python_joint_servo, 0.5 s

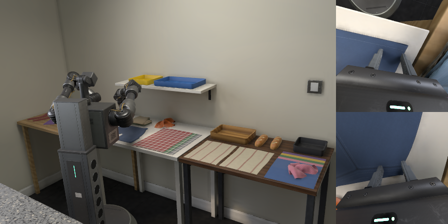R joints 112 -8 -127 72 -57 33 11, 578 -7 815, 0 0 -100, 31 95 0, 50. L joints 123 13 -125 132 -50 7 4, 384 132 814, 0 0 -100, 31 95 0, 50. Torso joints 570. Base. Camera -1643 -1125 1645, 91 30 -29, 30 -95 -6
right.servo_j([1.957, -0.142, -2.218, 1.262, -0.999, 0.570, 0.184])
right.gripper.move(0.050)
left.servo_j([2.144, 0.221, -2.182, 2.310, -0.871, 0.130, 0.076])
left.gripper.move(0.050)
torso.move(0.570)
base.move(0.000, 0.000, 0.000)

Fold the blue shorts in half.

right.servo_j([1.953, -0.128, -2.212, 1.282, -0.992, 0.553, 0.190])
right.gripper.move(0.044)
left.servo_j([2.135, 0.219, -2.183, 2.300, -0.868, 0.134, 0.071])
left.gripper.move(0.044)
